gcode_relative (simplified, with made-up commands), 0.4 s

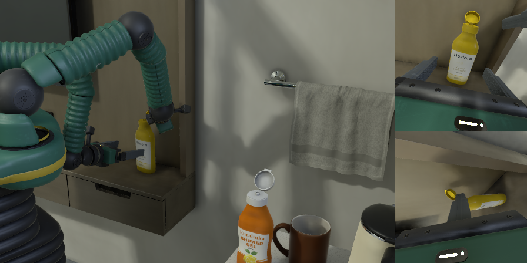R 639 56 955, 52 73 -44, 3 -53 -84, 0. L 552 126 849, 96 21 -21, 21 -98 0, 110. Base. Camera -347 -1232 1540, 62 69 -36, 74 -67 0

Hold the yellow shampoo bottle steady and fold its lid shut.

T1 G91 G1 X15.3 Y17.1 Z-11.8 A0.0 B0.0 C0.0 S0.4
T2 G91 G1 X45.8 Y6.4 Z-35.0
